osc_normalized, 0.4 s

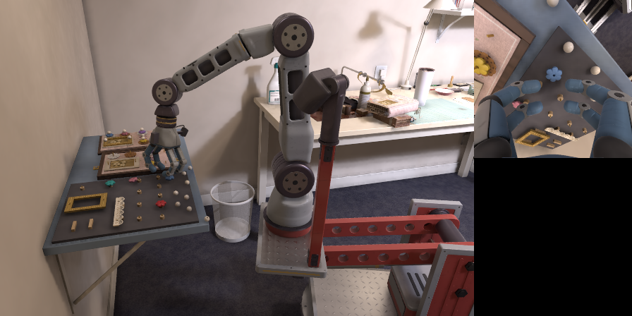R 713 89 856, 9 17 -98, -88 48 0, 33, tips 18 -24 131, 18 25 131, -18 24 131, -18 -24 131. Base. Camera 387 1019 1382, 9 -89 -44, -99 -11 0

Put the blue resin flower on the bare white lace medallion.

[-0.016, -0.001, -0.128, 0.000, 0.000, 0.000, 0.46, 0.000, 0.000, 0.000, 0.000, 0.000, 0.000, 0.000, 0.000, 0.000, 0.000, 0.000, 0.000, 0.000, 0.000, 0.000]
